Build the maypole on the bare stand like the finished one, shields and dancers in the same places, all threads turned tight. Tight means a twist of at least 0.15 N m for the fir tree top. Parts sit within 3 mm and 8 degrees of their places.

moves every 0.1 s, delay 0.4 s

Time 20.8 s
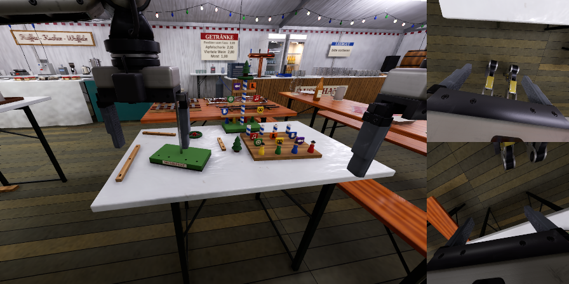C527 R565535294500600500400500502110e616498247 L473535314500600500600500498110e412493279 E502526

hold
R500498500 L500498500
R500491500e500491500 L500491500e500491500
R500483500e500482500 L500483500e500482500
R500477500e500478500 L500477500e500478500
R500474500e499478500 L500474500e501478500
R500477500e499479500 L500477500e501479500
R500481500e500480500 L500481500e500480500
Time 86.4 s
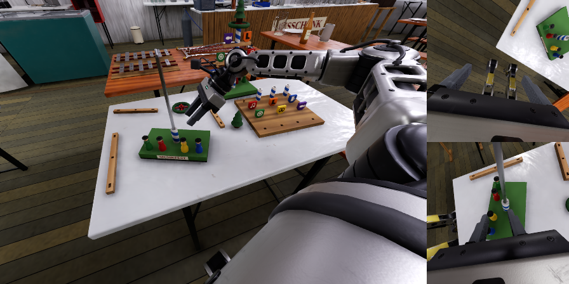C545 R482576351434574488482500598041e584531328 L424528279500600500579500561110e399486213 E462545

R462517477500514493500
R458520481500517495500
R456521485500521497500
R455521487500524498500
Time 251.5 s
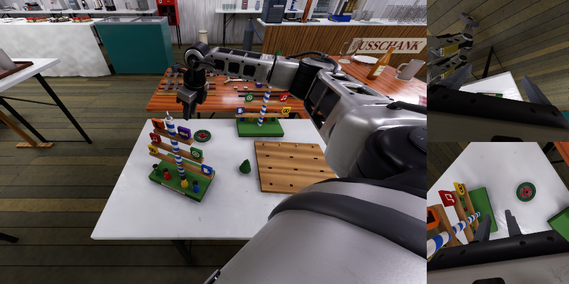C545 R478589372477597512546500589031e557540338 L391588227515597521420500560110e402540146 E462545

R502512507502505502500
R504523514504510504500
R505533520507514506540
R507540523508516507540
R508543525509518507540
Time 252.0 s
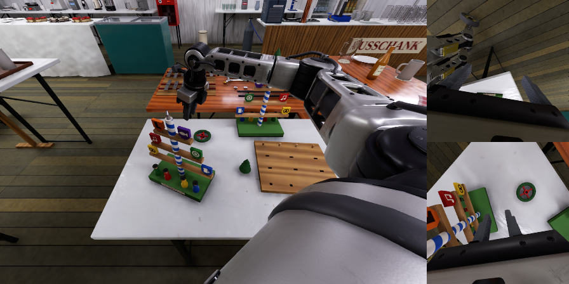C545 R478591373476596513548500588031e558541338 L391588227516597521420500560110e402539146 E462545

R508545527509519507539
R508545527509519508500
R509544526509519508500
R509542525509518508500
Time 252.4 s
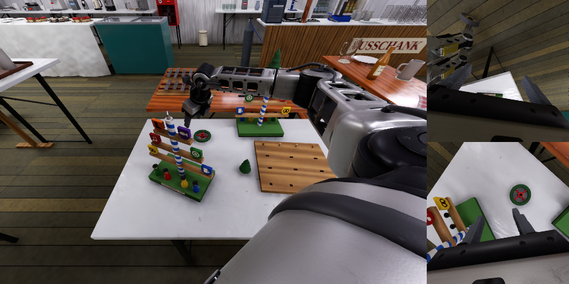C545 R481606382472592528566497575085e561548336 L391588227516597521420500560110e402539146 E462545

R507536522508515507500
R506530517506513505500
R504521513504510503500
R502513509503506502500
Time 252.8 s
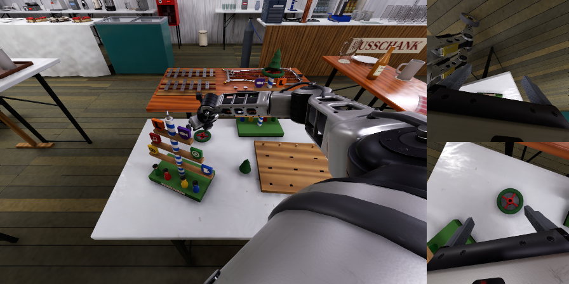C545 R485626393473584548585497553110e558558333 L391588227515597521420500560110e402540146 E462545

R502507505502504502500
R501504502
R501502501
hold
